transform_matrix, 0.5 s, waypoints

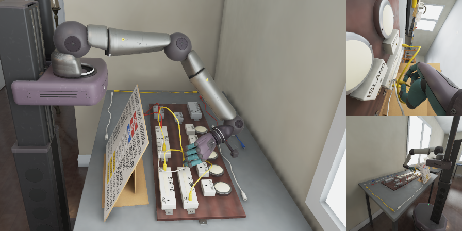R 424 -112 876, -85 17 -51, -26 -96 11, 1, tips 19 35 106, 19 57 108, 7 45 62, -10 42 56, -22 41 51. Base. Camera 259 -981 1510, 12 88 -46, 99 -11 6
matrix: 0.468 -0.259 -0.845 0.424 -0.220 -0.960 0.172 -0.112 -0.856 0.105 -0.506 0.876; gripper: 0.001; thumb: 0.019 0.035 0.106; index: 0.019 0.057 0.108; middle: 0.007 0.045 0.062; ring: -0.010 0.042 0.056; little: -0.022 0.041 0.051
base: 0.000 0.000 0.000

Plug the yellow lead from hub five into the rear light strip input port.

matrix: 0.469 -0.260 -0.844 0.424 -0.222 -0.960 0.172 -0.113 -0.855 0.107 -0.507 0.875; gripper: 0.000; thumb: 0.018 0.041 0.103; index: 0.020 0.050 0.104; middle: 0.007 0.044 0.063; ring: -0.011 0.042 0.056; little: -0.021 0.041 0.051
